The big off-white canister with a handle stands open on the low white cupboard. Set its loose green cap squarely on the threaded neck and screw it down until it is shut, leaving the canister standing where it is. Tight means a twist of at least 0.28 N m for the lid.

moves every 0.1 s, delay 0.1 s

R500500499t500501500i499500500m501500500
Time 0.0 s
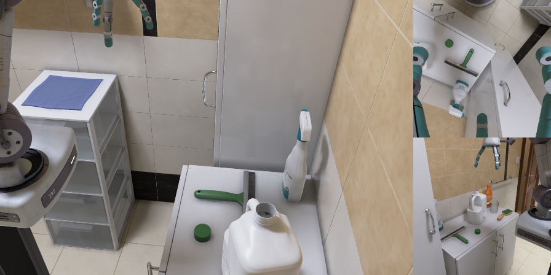C538 R452582443500600500510500600119t500431623i559534623m441534623e411549411

R501502497500502500500t500512500i490494500m510494500
R503506494501506499500
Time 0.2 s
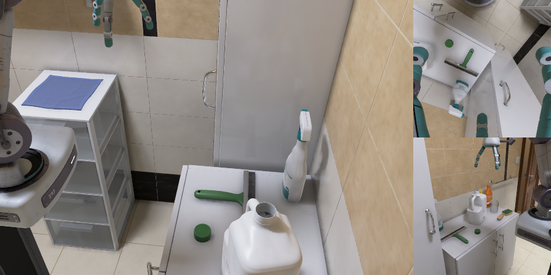C538 R452583443500600500510500600119t500432623i559534623m441534623e411549411

R508513490502513498500t500511500i491495500m509495500
R512521485502520497500t500507499i491495499m509495499
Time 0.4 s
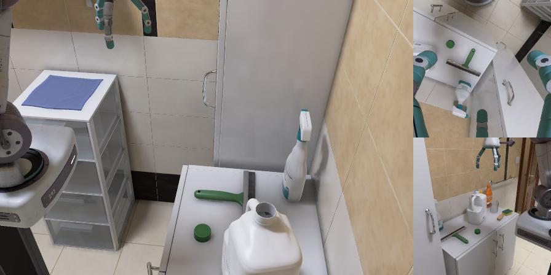C538 R453584442501600501516499599103t500442624i550529624m450529624e410549410

R517530480503526496500t500506500i491495500m509495500
R521536475504532495500t500505500i491495500m509495500
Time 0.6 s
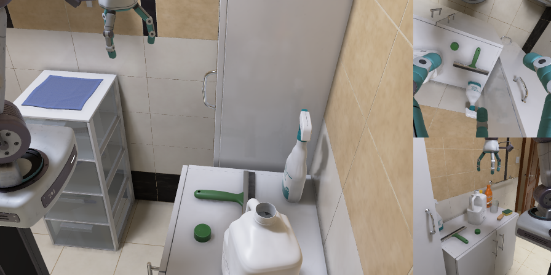C538 R456590439504600502532497595094t500446623i546527623m454527623e408548408

R523540474505537494500t500505500i496498500m504498500
R523542474506539494500t500506500i497498500m503498500
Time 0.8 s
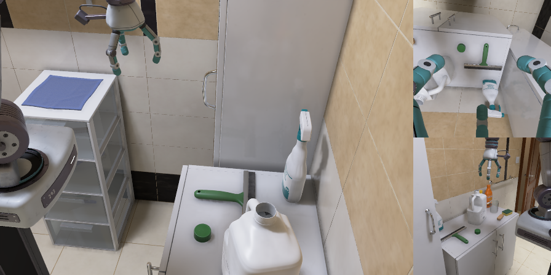C538 R462601433509599504561491579083t500450623i541523623m459523623e406547405

R524543475507541493500t500500501i495497500m505497500
R524543475509542493500t500509500i482489497m518489497
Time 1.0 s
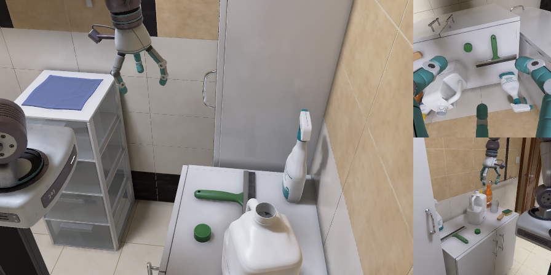C538 R466608429514599506576486563080t500452623i540523623m460523623e406547404

R524544475510542493500t500502500i499500500m501500500
R523545475511542492500t500505499i497498500m503498500
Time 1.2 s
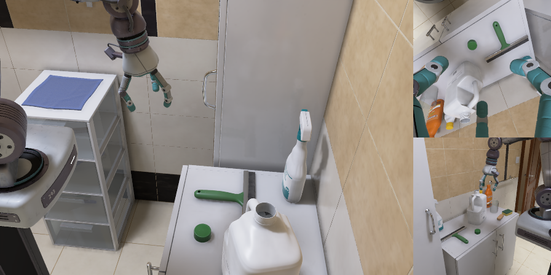C538 R472620424522597507593477528062t500456624i530517622m470517622e408548403

R522545477511541492500t500499500i509505501m491505501
R520546478512539493500t500499500
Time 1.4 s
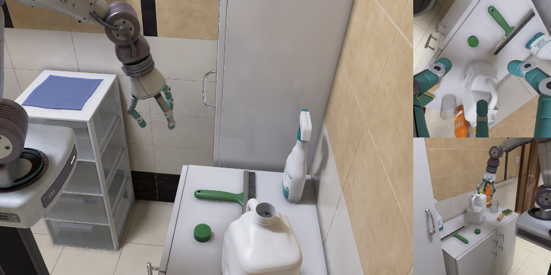C538 R477629419530595507596471496068t500457623i534520623m466520623e412548403

R519547480512537493500
R518548482513534492500
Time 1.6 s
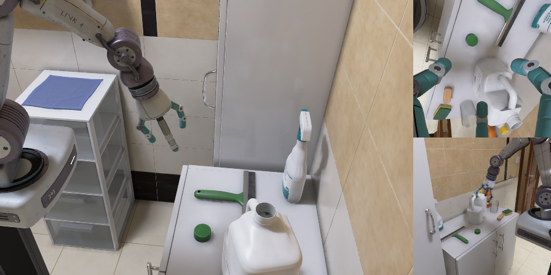C538 R480637417534594507591468474074t500456624i537522623m463522623e415549403

R517549484512531492500
R515550486512528493500
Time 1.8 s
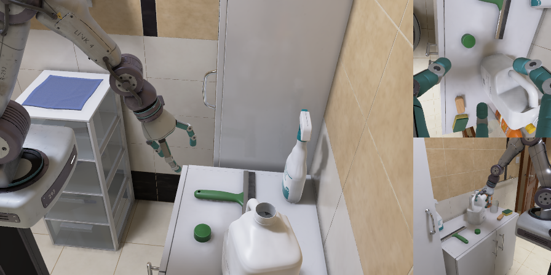C538 R485647413541591506580467450076t500455624i539522623m461522623e422551404

R514550488511523494500
R514551491509519495500
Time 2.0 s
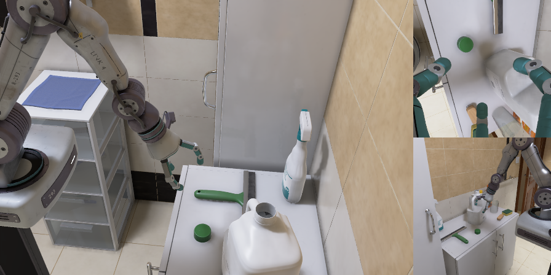C538 R488658411546589505567469432076t500455624i539522623m461522623e432556404

R513551494507514496500
R512552497505509497500
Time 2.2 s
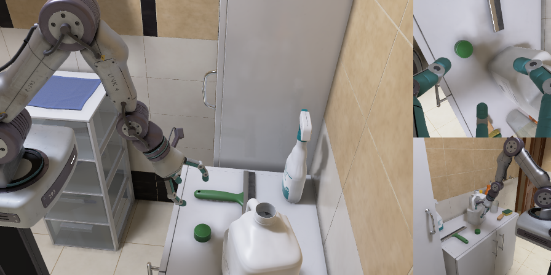C538 R491669410549587505557472423076t500455624i539522623m461522623e442563404

R510548499503505498500
R509542499
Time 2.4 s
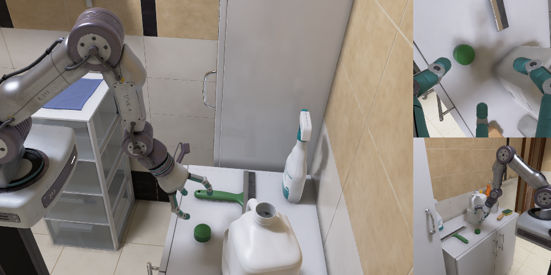C538 R494680409551586505552474419076t500455624i539522623m461522623e452572405

R506531500
R503520500
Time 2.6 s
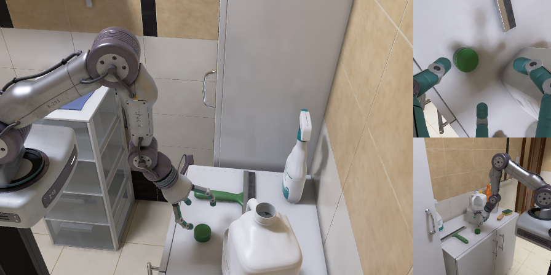C538 R496688409551586505551474418076t500455624i539522623m461522623e458581405

R501510499
R500503499
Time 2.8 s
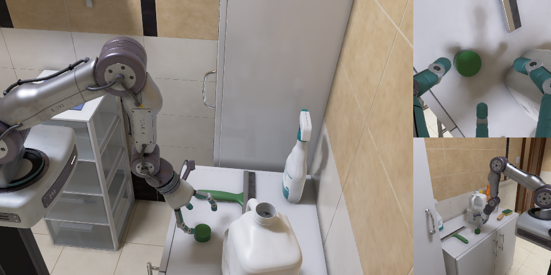C538 R496692410551586505551474418076t500455624i539522623m461522623e461586405

hold
hold
hold
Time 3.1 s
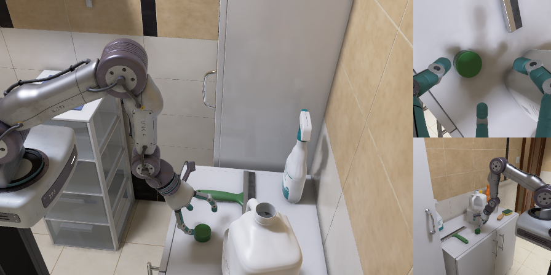C538 R496692410551586505551474418076t500455624i539522623m461522623e461587405

hold
hold
R499499498
hold
R499499498
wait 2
R501503499t500501500i499500500m501500500
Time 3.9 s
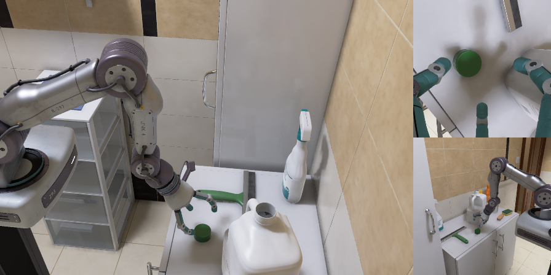C538 R496692409551586505551474418076t500455624i539522623m461522623e461587405

R503507499t500505499i493496499m507496499
R505513500t500503500i497499500m503499500
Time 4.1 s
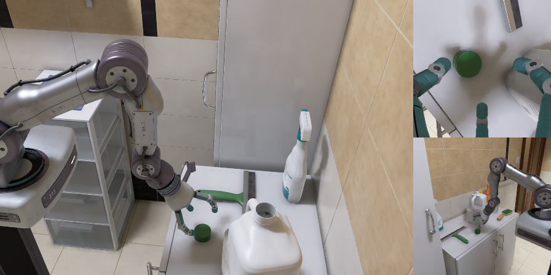C538 R497693409551586505551474418075t500456624i539522623m461522623e461587405

R507518501t500507499i492495499m508495499
R508521501t500499500i501501500m499501500
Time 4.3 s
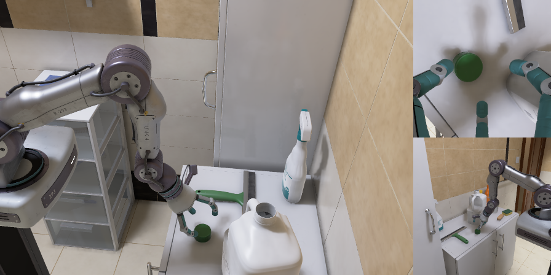C538 R498696410551586505551474418068t500459623i535520623m465520623e463590405

R508521501t500499500
R507519500
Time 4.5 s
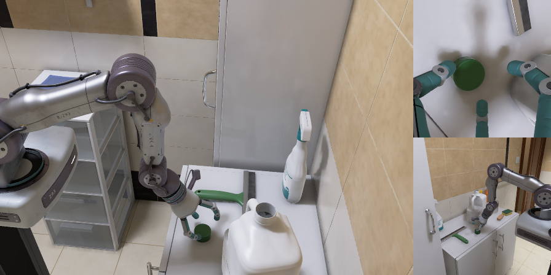C538 R500701410551586505551474418064t500460623i533519623m467519623e465594406

R505515500
R503510500
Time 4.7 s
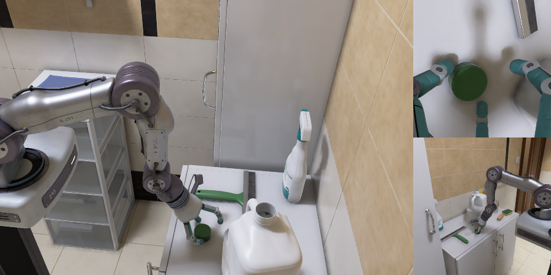C538 R502705410551586505551474418069t500459623i536521623m465520623e466599406

R501505499
R500502499
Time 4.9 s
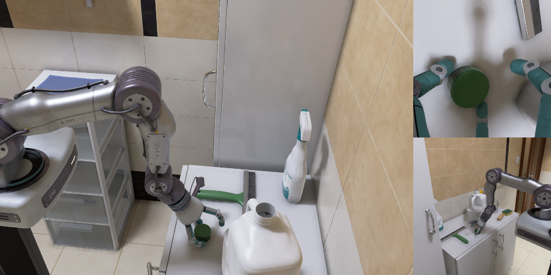C538 R503707411551586505551474418069t500458623i536521623m464521623e467601406

hold
hold
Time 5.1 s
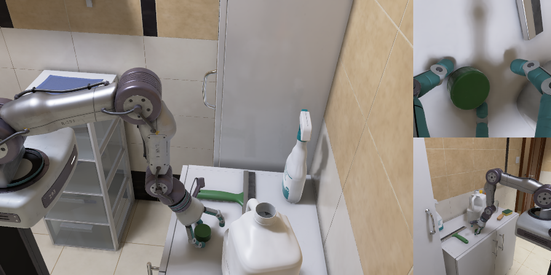C538 R503708411551586505551474418069t500458623i536521623m464521623e467602406

Rt500506500i495497500m505497500
Rt500512500i490494500m510494500
Rt500512500i490494500m510494500
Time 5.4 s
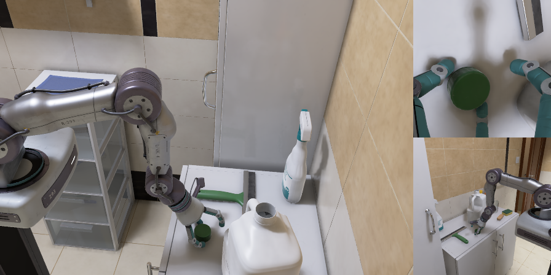C538 R503708411551586505551474418065t500461623i534520623m466520623e467602406

hold
Rt500504499i495497499m506497499
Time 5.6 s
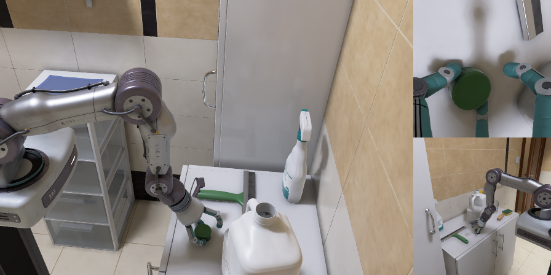C538 R503708411551586505551474418052t500468623i528516623m471517623e467602406

Rt500509497i489494496m514492496
Rt500515495i483490493m521488492
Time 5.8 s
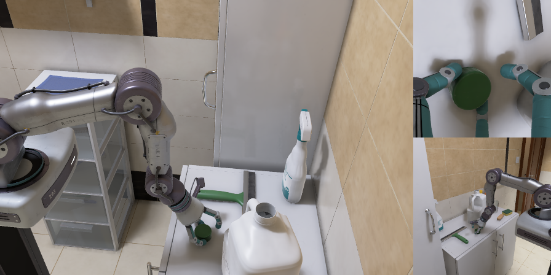C538 R503708411551586505551474418050t500468623i525515623m471517623e467602406

Rt500515495
Rt500519494i488493495m523487491
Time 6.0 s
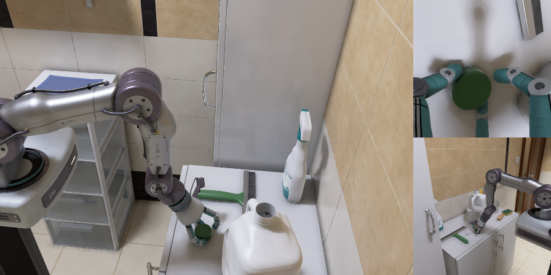C538 R503708411551586505551474418041t500469623i515509619m472516623e467602406

Ri494497498
Ri498499500
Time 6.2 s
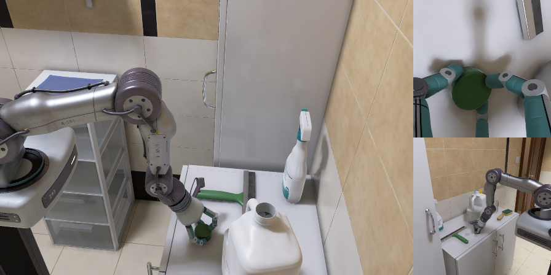C538 R503708411551586505551474418035t500469623i509505616m472516623e467602406

hold
hold
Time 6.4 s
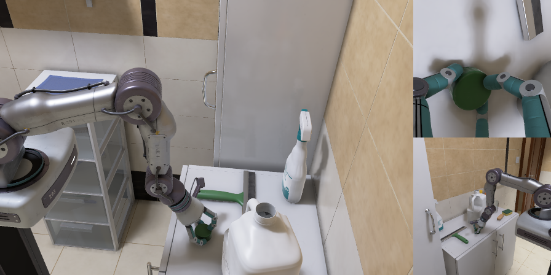C538 R503708411551586505551474418035t500469623i508505616m472516623e467602406

R499494499
R499487499
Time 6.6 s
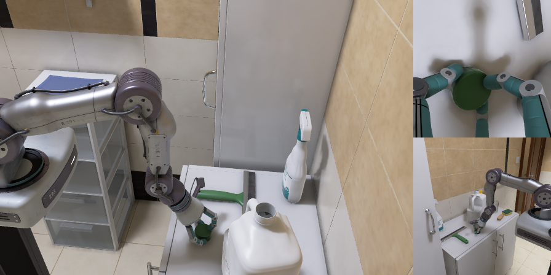C538 R503707411551586505551474418035t500469623i508505616m472516623e467602406

R499476499
R500466499
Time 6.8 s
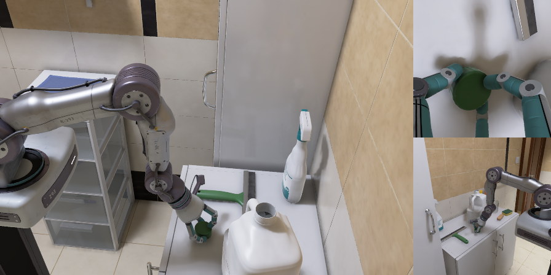C538 R503704411551586505551474418035t500469623i508505616m472516623e466600406

R500456499
R500449498
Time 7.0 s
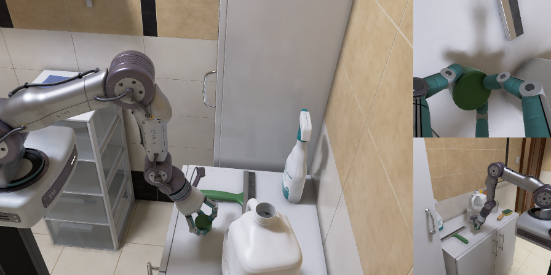C538 R503696411551586505551474418035t500469623i508505616m472516623e464593406

R500446498
R500446498
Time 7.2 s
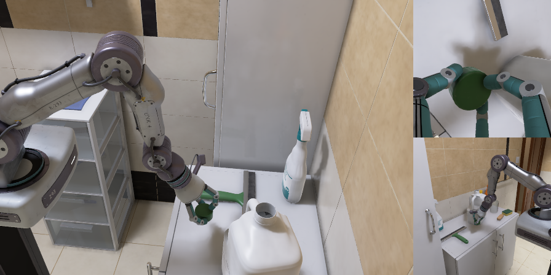C538 R503684411551586505551474418035t500469623i508505616m472516623e459583405

R500446498
R500447497
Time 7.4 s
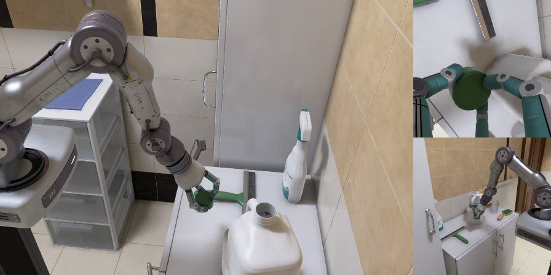C538 R503673410551586505551474418035t500469623i508505616m472516623e453574405

R502447494500501500500
R504447491500502500500
